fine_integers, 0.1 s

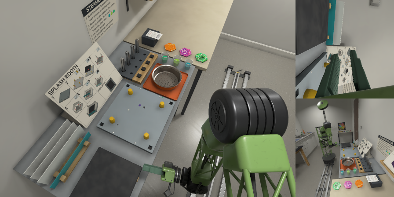R 721 179 136, 34 94 -2, -34 14 93, 22. Base. Camera 574 188 938, 53 -8 -84, -12 -99 2
72148,17887,13630,-237,19421,17888,2213,0,0,0

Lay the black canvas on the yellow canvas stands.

67666,19870,9606,2067,19371,18569,2213,9,-6,-4
